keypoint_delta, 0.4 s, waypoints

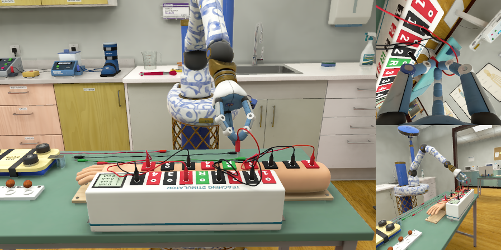R 113 265 644, 10 68 -72, 8 -73 -68, 6, tips 0 -15 147, 8 3 144, -8 3 144. Base. Camera 1297, -1 34 94, 100 2 0

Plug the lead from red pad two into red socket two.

R503537499500489489499497499i493499497m507499496 B500500500
